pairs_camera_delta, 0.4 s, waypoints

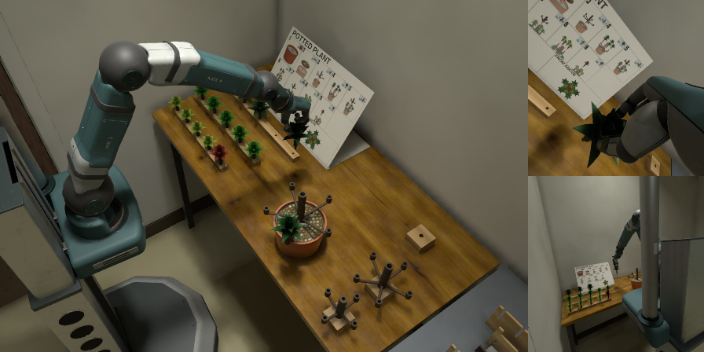R 93 -137 1378, 5 69 72, 82 -44 37, 16, tips 15 24 124, 15 66 125, 7 44 63. Base. Camera 1976, 0 -64 -77

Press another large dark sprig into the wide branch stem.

position x=+42 y=+88 z=-122 rotation rx=+0.1 ry=+9.5 rz=+12.1 grip=-15 thumb thumb_x=+5 thumb_y=+42 thumb_z=-18 index index_x=+8 index_y=-40 index_z=-21 middle middle_x=+0 middle_y=+0 middle_z=+0 | base forward=+0 left=+0 turn_left=+0.0
